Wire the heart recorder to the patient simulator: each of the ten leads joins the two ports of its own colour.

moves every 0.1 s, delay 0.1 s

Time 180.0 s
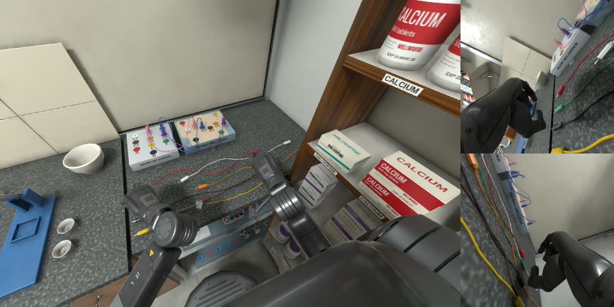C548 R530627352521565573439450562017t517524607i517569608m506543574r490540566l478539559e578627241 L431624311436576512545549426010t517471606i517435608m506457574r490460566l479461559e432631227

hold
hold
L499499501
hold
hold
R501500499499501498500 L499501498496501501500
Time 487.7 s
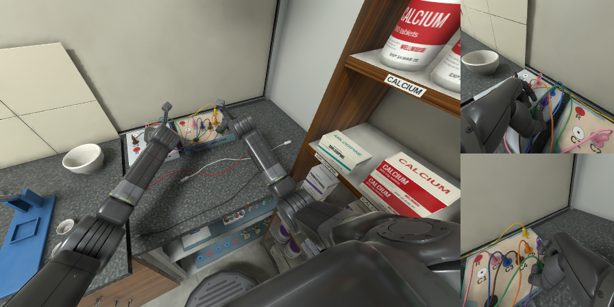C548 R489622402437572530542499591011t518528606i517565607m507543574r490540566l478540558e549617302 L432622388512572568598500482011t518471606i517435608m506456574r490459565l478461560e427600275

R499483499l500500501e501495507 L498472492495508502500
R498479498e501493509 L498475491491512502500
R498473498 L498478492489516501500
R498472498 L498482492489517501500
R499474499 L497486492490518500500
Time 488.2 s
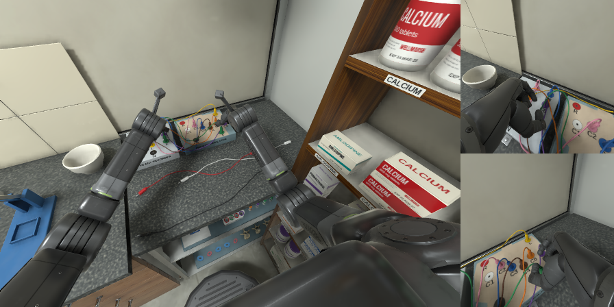C548 R489613401438572531542498591010t518529606i517565607m507543574r490540566l478540559e549615305 L432611384522581555593499464010t518471606i518435608m506456574r490460566l479461560e421596276

R498477498 L498488492491518500500e482487501
R499482498 L498489491491518501500
R499487498 L499491490492519501500
R500493499 L499492489493519501500
L499494488494519501500
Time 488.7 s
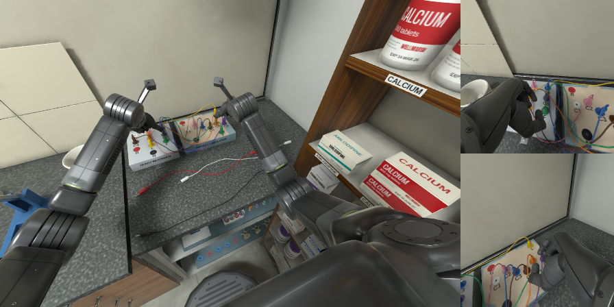C548 R489604401438572530542499591010t518529606i517565607m507543574r490540566l478540559e548612309 L431606379535588532577492436010t518471606i518435608m506456574r490460566l479461560e413590276

L499495486496520502500
L499497484499520502500
L498499481503519503500
L497501479506518504500
L497502479509516505500
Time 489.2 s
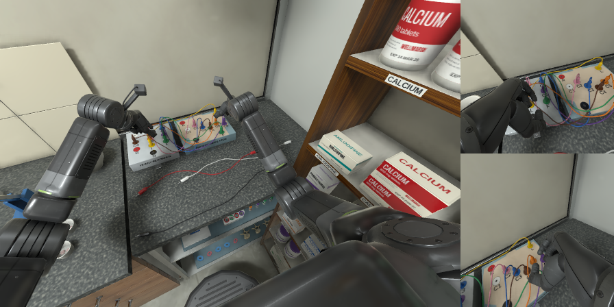C548 R489604401437572530542499591010t518529606i517565607m507543574r490540566l478540559e548612309 L431605371539590517551494414010t518471606i518435608m506456574r490460566l479461560e406590271

L498504478511514506500
L498505478513512507500
L498506479514510508500
L498506480515508509500
L499506481515507509500e487513467
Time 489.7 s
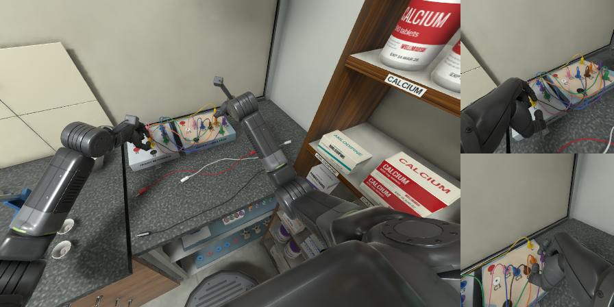C548 R489604401437572530542499591010t518529606i517565607m507543574r490540566l478540559e548612309 L429607361532590529530519407010t518471606i518435608m506456574r490460566l479461560e397598257

L500506482515506510500
L500507483515506511500
L501508484514505512500
L501507484513503513500t500501500i500499500
L503507484513502514500
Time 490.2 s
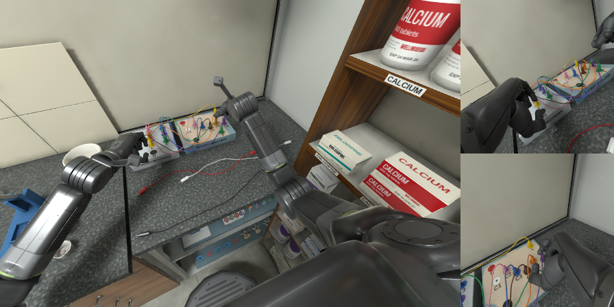C548 R489604402438572530542499591010t518529606i517565607m507543574r490540566l478540559e548612309 L429611353519585549514547413010t518471606i518435608m506456574r490460566l479461560e392605241

L504507485512501514500
L504508487511499515500
L505508487510497515500
L507509488509496516500
L509508489507495516500
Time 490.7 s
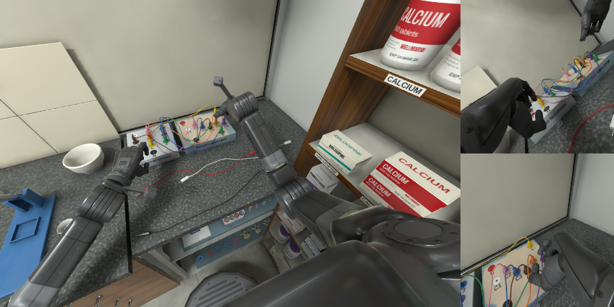C548 R489604402438572530542499591010t518529606i517565607m507543574r490540566l478540559e548612309 L430615347497576565500565424011t518471606i518434608m506456574r490460566l479461560e397614229

L510509490505493517500
L511508492502491516500
L513508493500490515500
L514507495498489515500e529513507
L514508496495488513500e529510512
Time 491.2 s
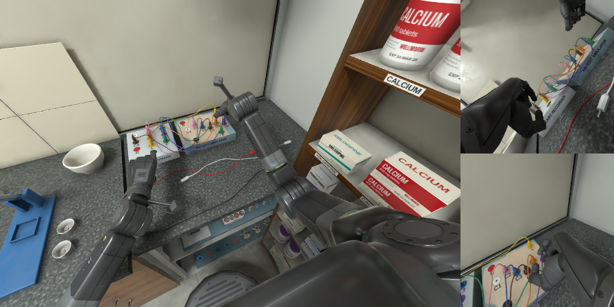C548 R489604402438572530542499591010t518529606i517565607m507543574r490540566l478540559e547612309 L434619343467567566491568427011t518471606i518434608m506456574r490460566l479461560e411624225

L514507498493487511500
L515506499491487510500
L515506500490487508500
L516506501489488507500
L516506501488488506500
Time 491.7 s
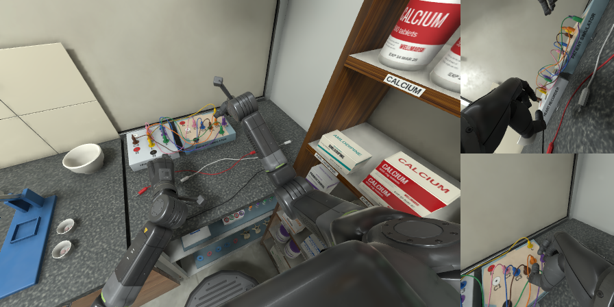C548 R488604402438572530542499591010t518529606i517565607m507543574r490540566l478540559e547612309 L440623342442567546498555417011t518471606i518434608m506456574r490460566l479461560e427628233

L515506502487488505500
L514505502487488503500e525492530
L514505503487489502500e517488533
L514505503487489502500e514485535
L514506504486489502500e515482534
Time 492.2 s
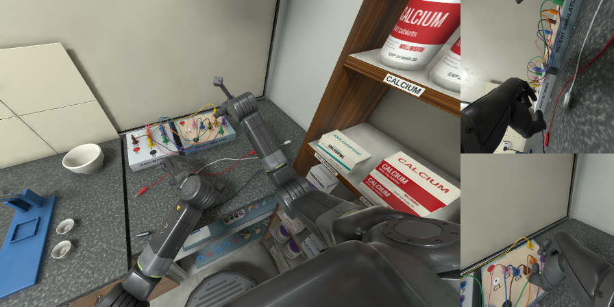C548 R488604402438572530542499591010t518529606i517565607m507543574r490540566l478540559e547612309 L447627342430570517512535407011t518471606i518434608m506456574r490460566l479461560e441625247

L513507504485489501500e516480534
L513507504485490500500e516479532
L512509503486491500500e514480529
L510511501489494501500e509483522
L505512500493497501500e503488514
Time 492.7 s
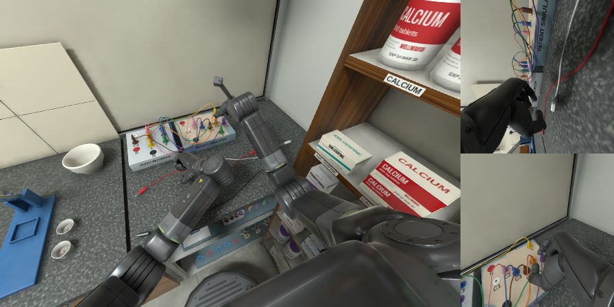C548 R488604401437572530542499591010t518529606i517565607m507543574r490540566l478540559e547612309 L454631343428568486529511405011t518471606i518434608m506456574r490460566l479461560e449615263

L502508499e500494507
L500502499499499500500
hold
hold
L499506499e497499502
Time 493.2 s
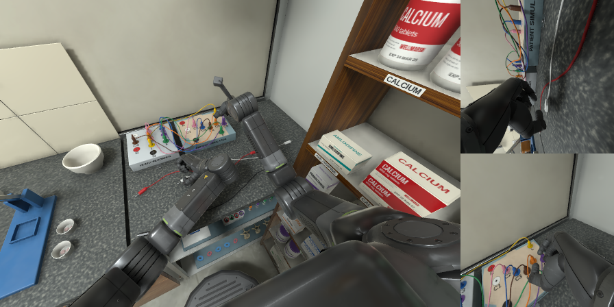C548 R488604401437572530542499591010t518529606i517565607m507543574r490540566l478540559e547612309 L455635343428567481531507405011t518471606i518434608m506456574r490460566l479461560e450612267

L498513499500498500500t500498500i500503500e495497504
L497515499t500495500i500505500e495497504
L499511499e497498502
L500506498i501505500e498499501
Li501505500
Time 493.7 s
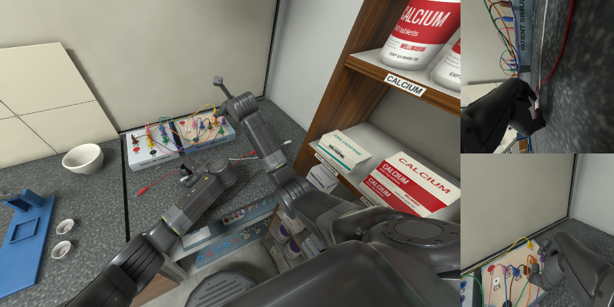C548 R488604401437572530542499591010t518529606i517565607m507543574r490540566l478540559e547612309 L455640343428566480533507406005t518467606i518438608m506456574r490460566l479461560e448611268

Lt500499500
Lt500501500i500501499
Lt501498498i500503498m500500497r500500498l500500498
Lt501495497i501505497r500500497l501500497
Lt501494497i501506497m500500497
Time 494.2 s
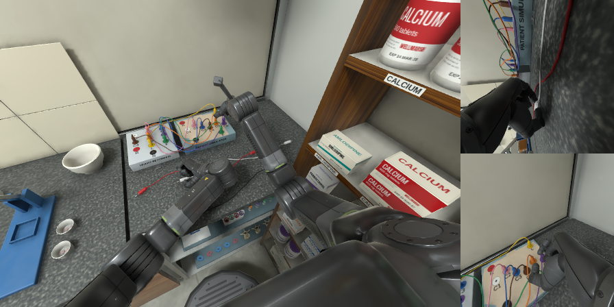C548 R488604401437572530542499591010t518529606i517565607m507543574r490540566l478540559e547612309 L455640343428567480533507406003t517467606i518442607m506456574r490460566l478461559e448611268

Lt501492497i501508497m500500497r500500497l501499497
Lm500500497r500500497
Lt501495498i501505498m500500497l500500498
Lt501496498i501504498m500500497r500500497l500500498
L499500499m500500497l500500498
R499499498t500499500 L499499499m500500497r500499497l500499498
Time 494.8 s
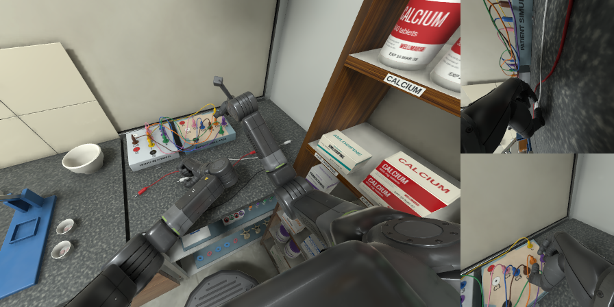C548 R488604401437572530542499591010t518529606i517565607m507543574r490540566l478540559e547612309 L455640343428567480533507406002t518466606i519442608m506456568r490460560l479460555e448611268

R500500493503499498500 L498496498m500500497l500499498
R501502488506499496500 L495491497501500499500t501494497i501505497r500499498e491497502
R500506483511499495500 L492485494t500496498i500503498m500499498r500499499e482496504
R498510479516500496500 L490482491501501497500i500503499l500499499e474495503
R500515477519501498500 L489487486501504494500r499498499e469500497
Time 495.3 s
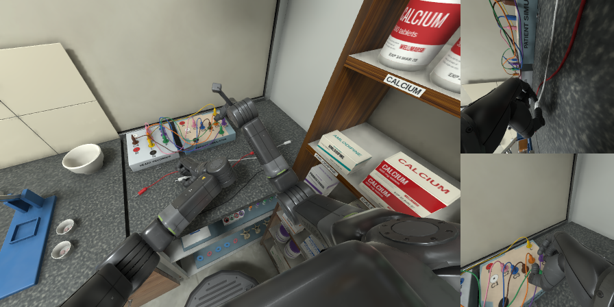C548 R489605398440572536541489590011t517528606i517565607m507543574r490540566l478540559e549615305 L453638342429567481533507406002t518466606i519442607m507456564r490459557l478459552e444610269

R504517476520502498500 L489490483502505491500e468505489
R513523475518505496500 L489496480502506490500
R520526475516507493500 L490496480503506490500
R526525479510509489500 L489497481503506490500
R526520484504510486500 L490497482503506490500
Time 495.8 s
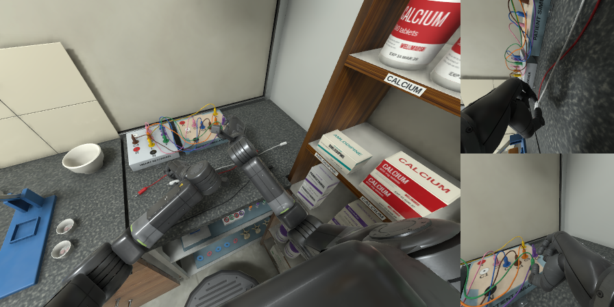C548 R494615387449561560544459579011t517528606i517565607m507543574r490540566l478540559e556627284 L449634335438578489525507403002t518466606i518442608m506455563r489457556l478458551e429613263

R523513490499510484500 L491498485502505492500
R519510492496509482500e503499498 L493498487501504493500
R516506494495508482500 L495498491501503495500
R515505496494507483500 L497499494501502497500
R513504497492506483500 L498499497
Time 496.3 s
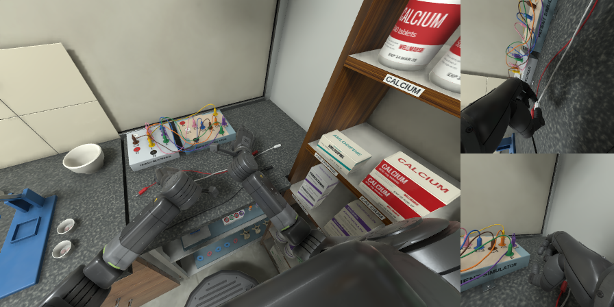C548 R507623382478572566542446573011t517528606i517565607m507543574r490540566l478540559e558629278 L445633328449586497517507402002t517466606i518442608m506455563r489457556l478458551e420617254

R512503497491505483500
R510503497491504483500
R510502498491504483500
R510502498490503483500
R509502498490502483500
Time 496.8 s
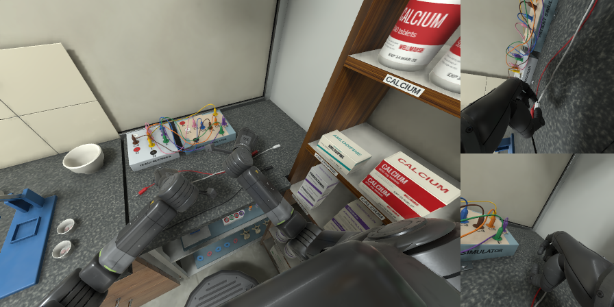C548 R514626381506583555533446578011t517528606i517565607m507543574r490540566l478540559e555628282 L445633328450586498517507402002t517466606i518442608m506455563r489457556l478458551e419617253

R509502498489502483500
R508502499489501483500
R508502499489500484500e498494516
R508503499489500484500e500493515
R507502500488499485500
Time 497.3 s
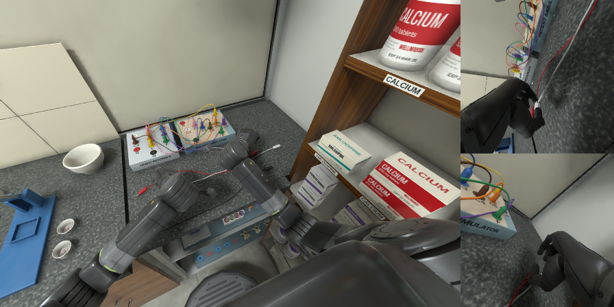C548 R520628379533586538519454587011t517528606i517565607m507543574r490540566l478540559e553625289 L445633328450586498517507402002t517466606i518442608m506455563r489457556l478458551e419617253

R507502500488498485500
R507503500488497485500
R507504500488497485500
R507504500488497486500
R506504500487497487500
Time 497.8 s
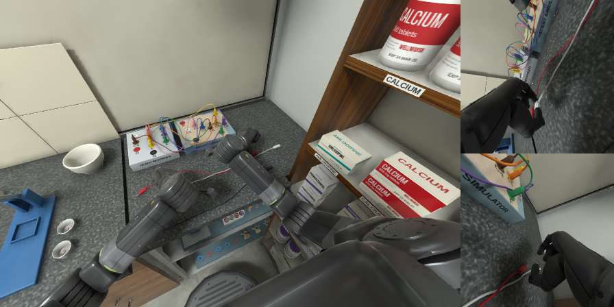C548 R524630379555580522505470595011t517528606i517565607m507543574r490540566l478540559e553622295 L445633328450586498517507402002t517466606i518442608m506455563r489457556l478458551e419617253

R505506499487496487500
R505507499489496487500
R504509499492497489500
R503510499495498493500
R501507499497499496500
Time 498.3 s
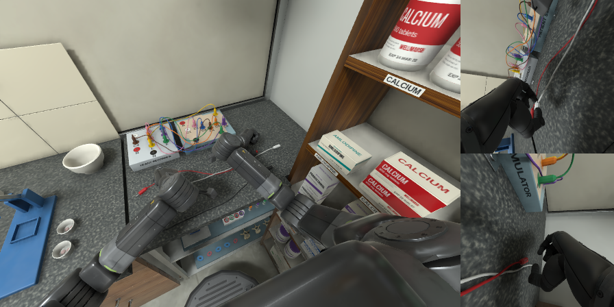C548 R528633379572569510495490599011t517528606i517565607m507543574r490540566l478540559e552619299 L445633328450586498517507402002t517466606i518442608m506455563r489457556l478458551e419617253

hold
hold
R500498498
hold
hold
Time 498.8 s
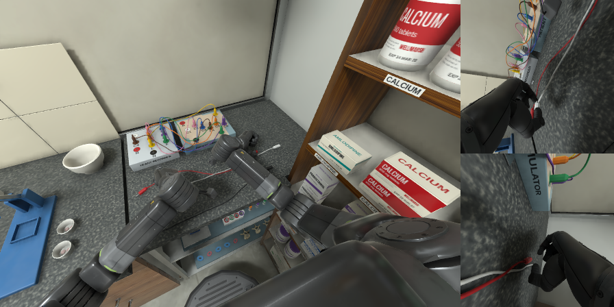C548 R528635379574567509494493600011t517528606i517565607m507543574r490540566l478540559e552619299 L445633328450586498517507402002t517466606i518442608m506455563r489457556l478458551e419617253

Re496503496
Re490506491
R499499499e487507489
Re492504493 Li501505498
hold
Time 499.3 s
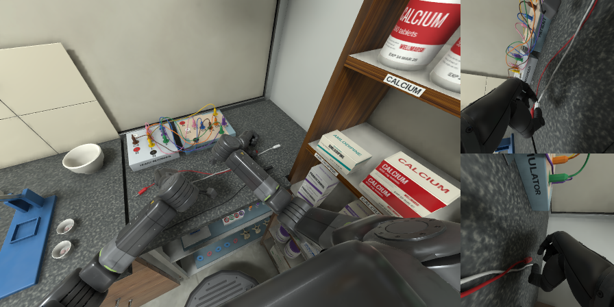C548 R528635379574567509494493600011t517528606i517565607m507543574r490540566l478540559e549621297 L445633328450586498517507402002t517466606i518442608m506455563r489457556l478458551e419617253

hold
hold
R500499499501498500500t500501500
R500500499501495500500
R500501499500492500500
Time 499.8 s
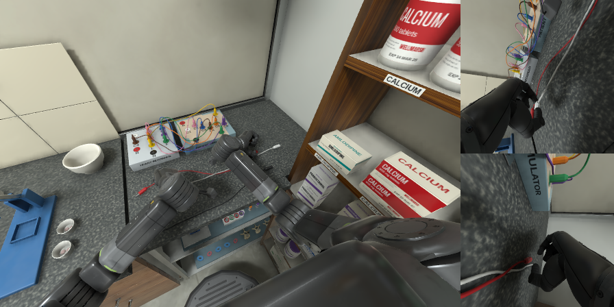C548 R528635379574567510493493599011t517528606i517565607m507543574r490540566l478540559e548621296 L445633328450586498517507402002t518466606i519442608m506455563r489457556l478458551e419617253

R501502499500490500500
R501502499500489500500
R501503499500488500500
R501506499500490500500
R500509499500493500500
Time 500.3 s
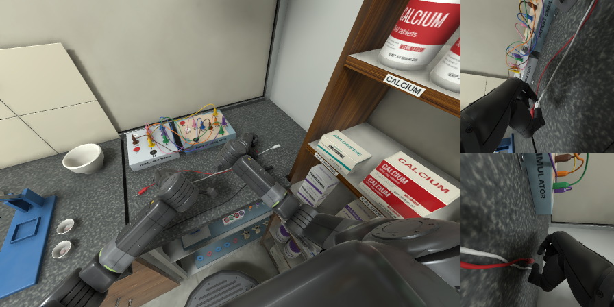C548 R528637380571567523476493597010t518529606i517565607m507543574r490540566l478540559e556623293 L445633328450586498517507402002t518466606i519442608m506455563r489457556l478458551e419617253

R500509499500496500500
R500508499t500502500i500498500
R500504498t500502499
R501502497t501505498i501495498m500500497r500501498l501500498
R501501497t501501500i500498500m499500501r500501500l501499500
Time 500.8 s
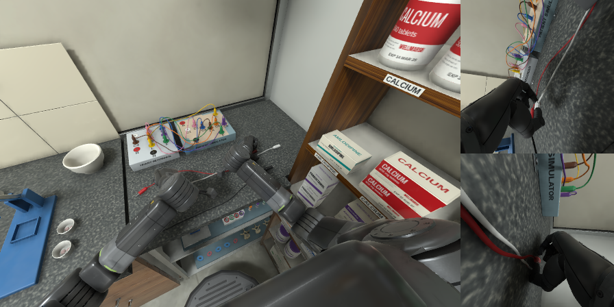C548 R529641380569566528469493595008t516530606i518564608m507543574r490540566l478540559e559624291 L445633328450586498517507402002t518466606i519442608m506455563r489457556l478458551e419617253

R501500497i500499500m499500501
Rt502503500i501497499m500501500r500500499l500500499
Rt501499501i500500501m500501501r500500501l500500501
Rt501502500i500496499m500500499r500500499l500501500
Rt502505498i501494498m500500497r500500497l500501498
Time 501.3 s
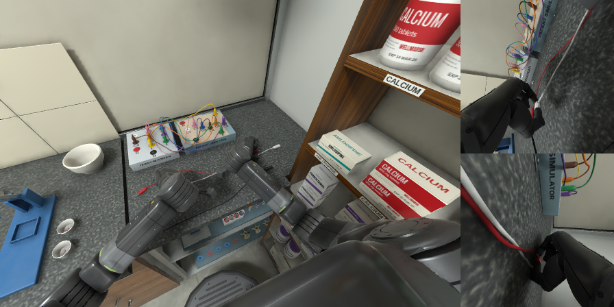C548 R529641379569567528469493595004t516534605i519561607m506544573r490540565l479539558e559624290 L445633328450586498517507402002t518466606i519442608m506455563r489457556l478458551e419617253

Rt502508497i501491496r500500497l501500497
Rm500500497r500500497l501500497
Rt502508497m500500497r500500497l501501498
Ri502492496m500500497l500500498
Ri502491496m500500497r500500497l500500498
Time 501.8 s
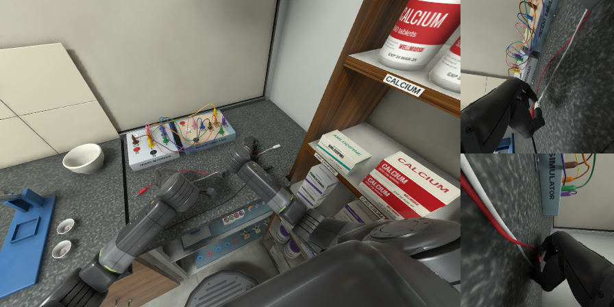C548 R529641379569567528469493595001t517535605i518559607m506544569r490540561l479540556e559624290 L445633328450586498517507402002t518466606i519442608m506455563r489457556l478458551e419617253

Rm500500497l500500498
R500497500m500500497r500501497l500501498
R500495499
R500490499t501508496i501491495m500501498l500501498
R500487497 L499499499
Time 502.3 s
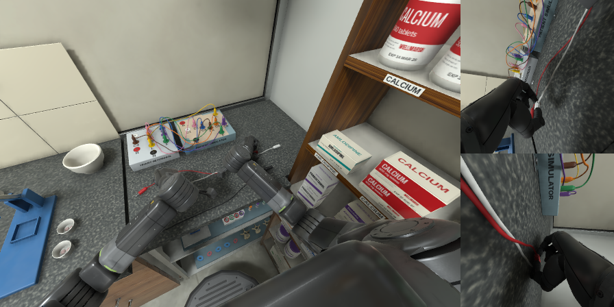C548 R529640379569567528469493595001t518535605i519559608m506544565r490541558l479541553e559624290 L445633328450586498517507402002t518466606i519442608m506455563r489457556l478458551e419617253

R499485493t501509496r499501499 L495499498
R499486487 L491499497500501502500
R499490480 L485499496500502504500
R499495475 L479499495499503506500
R499499473 L473499494499503507500
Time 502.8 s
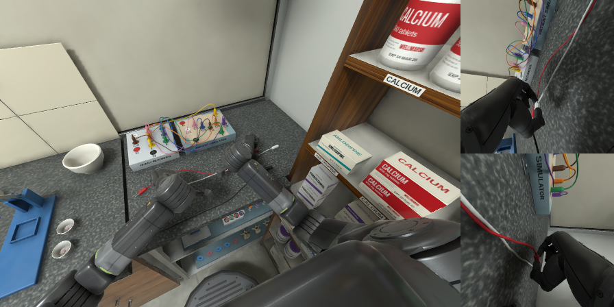C548 R529634374569567528469493595002t518535606i518559608m506545563r490542556l478541551e560625289 L441633327447585498515508401002t518466606i519442608m506455563r489457556l478458551e416617251

R499501475 L468499494499504508500
R499505480 L465500494500504509500
R499510485 L465500493500504509500e471490484
R499512492 L466500493499504509500
R500512496 L467499494499504509500
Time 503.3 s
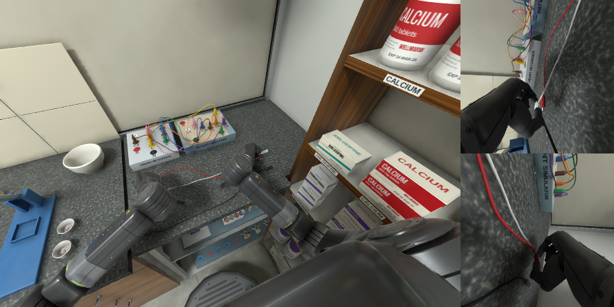C548 R529636363569567528469493595002t518535606i518559608m506545563r490542556l478541551e562627282 L425633325436576501508508401002t518466606i519442608m506455563r489457556l478458551e404613245

R500509499 L473500495499504507500
R500506500t500507497i501493497r500501499 L478499496500503506500
R500503500t500502499i500497499r500501500 L484499497500502505500
Rt500499500i500501500r500499500 L490499497
Rt501498500r500499500 L495499498500501502500
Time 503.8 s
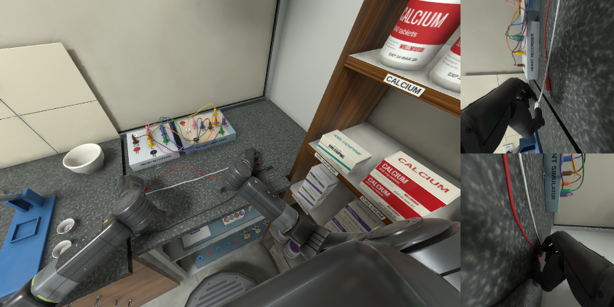C548 R528641363569566528469493595002t517535606i518559608m506545563r490542556l478541551e563628280 L412633323427568505501508400002t518466606i519442608m506455563r489457556l478458551e395609238

R501499499t501497501i500502500 L498499500t501495498
R501496499t501497501i500503500
R500491500t500493501i499507500m500500502r500500502l500499501
R500483502500501500500m500499505r500499504l501498503e498497509
R499479504500503501500i499503500m500498507l501498505
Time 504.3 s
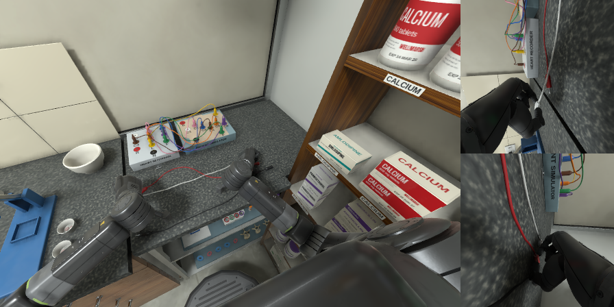C548 R529639362569566527469493595008t518531606i518563608m506545564r490541557l478541551e563628280 L410633322426567505500508400002t518466606i519443608m506455563r489457556l478458551e394609237

R497485510500506500500t500499500m500499507r500499506
R494493515500510500500m500500506
R493499518500512500500r500500504l500500502
R493501518501512500500r500500502l500500502
R494502515501510500500r500500502
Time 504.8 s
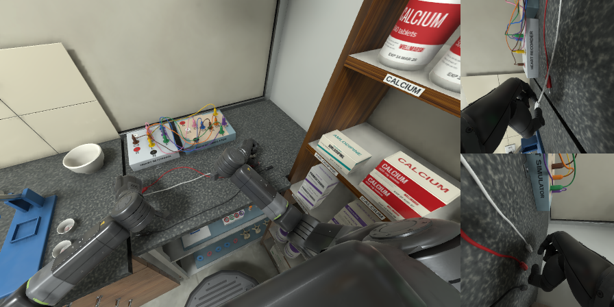C548 R527634368572567518481493598012t518527606i517566608m506543573r490540564l479539557e554626288 L410633322426567505500508400002t518466606i519443608m506455563r489457556l478458551e394609237

R496501512500508500500l500500502
R498500508500506500500
R499499505
R500499502500502500500
R500499501
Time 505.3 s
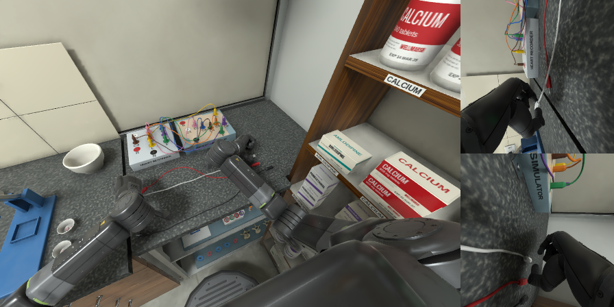C548 R525635373574567509495493600013t518527606i517566608m506543574r490540566l478539559e546623293 L410633322426567505500508400002t518466606i519443608m506455563r489457556l478458551e394609237

hold
hold
R501499499
hold
R502499499 L501499499
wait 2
